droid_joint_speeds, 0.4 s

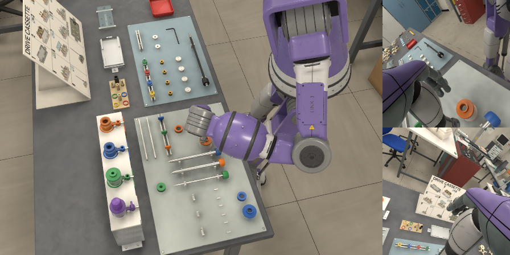R joints 119 24 -78 123 -100 102 -84, 355 3 480, 0 0 -100, 100 0 0, 96, tips 15 -12 123, 21 106 124, 4 106 125, -13 107 122. L joints -11 37 4 119 71 -83 -71, 232 224 89, 1 0 -100, -10 100 0, 49, tips 16 -15 124, 24 -79 125, 6 -79 125, -10 -40 66. Torso joints 533. Base. Camera 191 944 1141, 6 -57 -82, -99 -11 0

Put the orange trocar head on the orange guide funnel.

[0.00, 0.00, 0.00, 0.00, 0.00, 0.00, 0.00, 0.00, 0.000, 0.000, 0.000, 0.000, 0.000, 0.000, 0.000, 0.000, 0.000, 0.000, 0.000, 0.000, -0.03, -0.07, -0.11, -0.16, -0.10, 0.14, -0.15, 0.48, 0.000, 0.000, 0.000, 0.000, 0.000, 0.000, 0.000, 0.000, 0.000, 0.000, 0.000, 0.000, 0.000, 0.000, 0.000, 0.000]
